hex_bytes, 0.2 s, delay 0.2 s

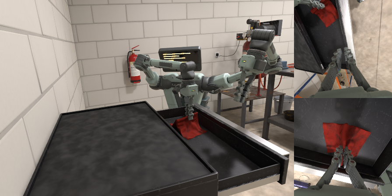R 186 367 893, 2 100 -5, -33 5 94, 4. L 356 237 738, -33 94 -9, 90 34 26, 10. Camera 1291, -2 28 96, 100 7 0

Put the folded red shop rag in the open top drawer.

8287136FF8DC80B81DF45800800800800800800EA3
